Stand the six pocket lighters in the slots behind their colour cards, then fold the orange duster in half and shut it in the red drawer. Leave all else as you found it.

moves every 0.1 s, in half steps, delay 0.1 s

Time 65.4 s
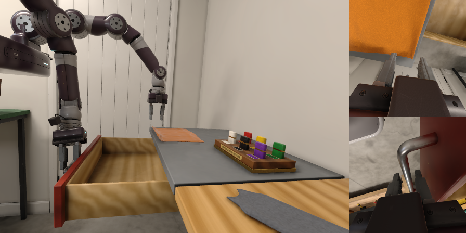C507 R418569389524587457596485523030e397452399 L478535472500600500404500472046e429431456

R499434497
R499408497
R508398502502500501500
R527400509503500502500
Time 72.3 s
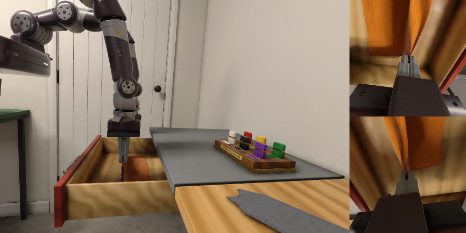C507 R460559384500600500597500524004e440436374 L448559437486599497404486475003e432437437

R447550488 L448552487498500508500
R455542491 L456544489499500506500
R466530490 L465530492499500506500
R479518493 L478518494
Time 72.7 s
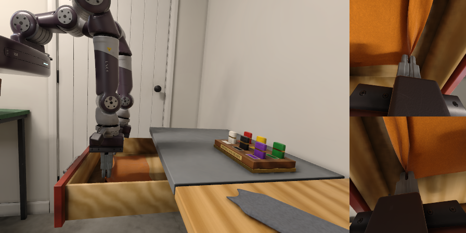C507 R449570382500600500597500524004e438445376 L437571434480598495405480475003e432447435

R488508498 L488508498
hold
R500498500
hold
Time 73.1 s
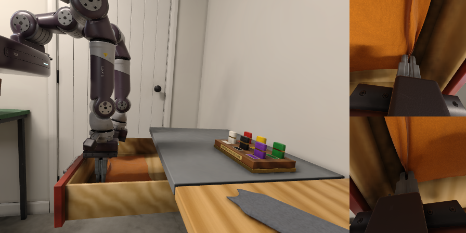C507 R446573381500600500597500524004e437447376 L434573433479598495406478475003e432449435

hold
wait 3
L497500501
hold
hold
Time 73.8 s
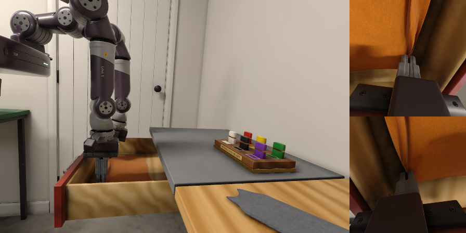C507 R447573381500600500597500524004e437447376 L434574433479598495406478475003e432449435

hold
R498498499500500500520 L498498499500500500521
hold
hold
hold
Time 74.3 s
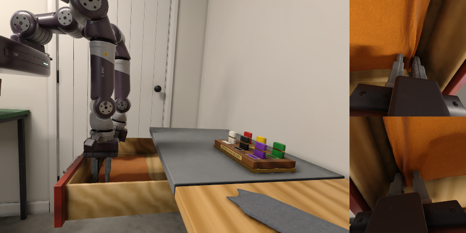C507 R447573381500600500597500524024e437447376 L433574433479598495406478475024e432449435

R496488500 L496488500
R489466499 L489470499
R489438499 L489446499
R494410499 L492420498
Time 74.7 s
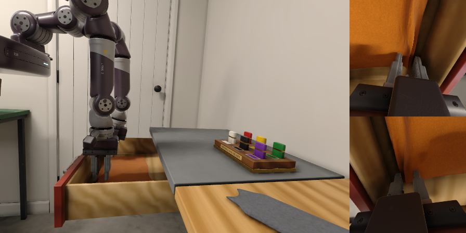C507 R446570381500600500597500524024e437444376 L433571433479598495406478475024e432446435

R483404497500500500476 L499404502
R456414496 L503402511
R430440495 L510408526
R406474495 L518416545
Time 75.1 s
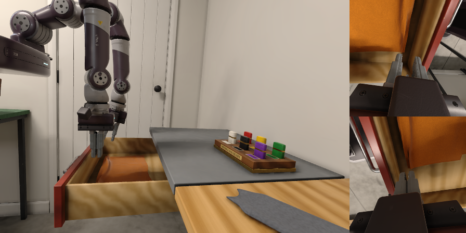C507 R441551380501600500597499523000e432425375 L433552434479598495406479475024e429428436

R391498494 L525428558
R389508493e477512561 L525440562e489476524
R405530493 L522454551
R432566494 L516468537
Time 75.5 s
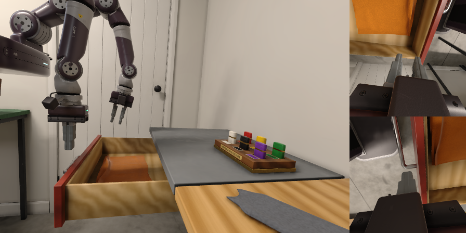C507 R420548379501600500597499523000e424422383 L437536445479598495406478475024e424415444

R462590494 L507480520
R483594497 L503490506
R494578499
R497554498
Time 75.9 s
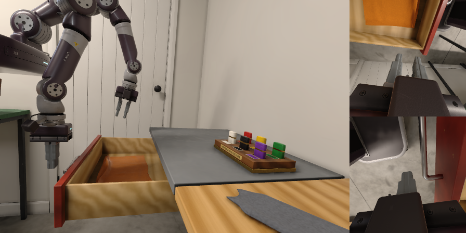C507 R411566378500600499597500523000e421441391 L440532451479598494406478475024e423413447

R498530499
R498512499
hold
hold
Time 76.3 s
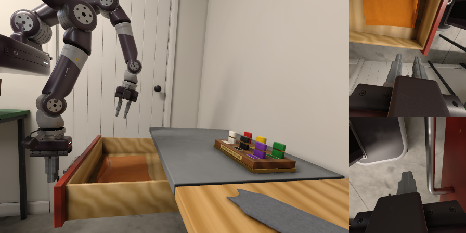C507 R410574378500600500597500523000e421449391 L440532450479598495406478475024e423413447

hold
R511498501
R521498503
R526498503
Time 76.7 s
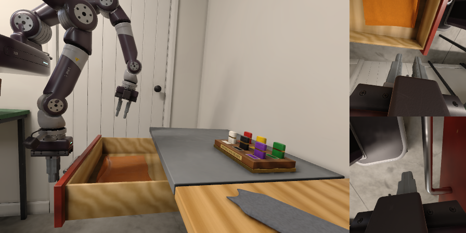C507 R412574378500600500597500524000e422449391 L440532450479598495406478475024e423413447

R528498507
R544498511
R566498517
R588500522501500494500
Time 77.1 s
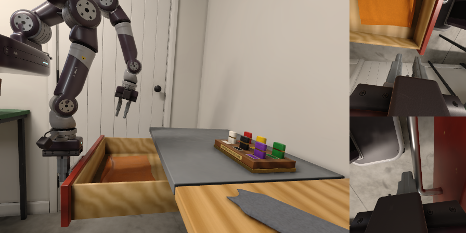C507 R420574380500600500597500523000e427448388 L439532450479598495406478475024e423413447

R598500526503500490500
R602500527504500484500
R606500528506500478500
R606500528506500473500
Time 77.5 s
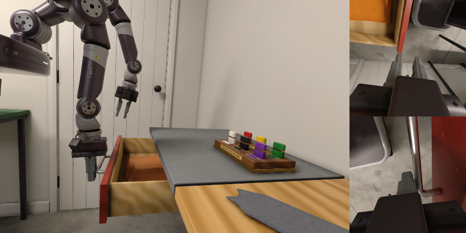C507 R441574385508600502597492523000e433448383 L440532450479598495406478475024e423413447

R603500528506500473500
R604500527505500475500
R601500525506500478500
R588498522506500478500
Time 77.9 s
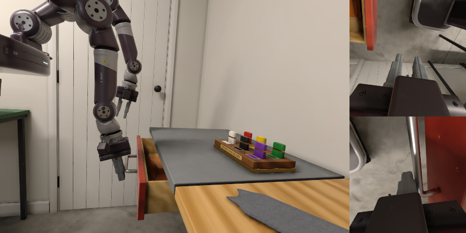C507 R463575391526596506594474522000e438451382 L440532450479598495406478475024e423413447

R573498518504500481500
R550498512502498488500
R532496509501498494500
R519496506500500496500
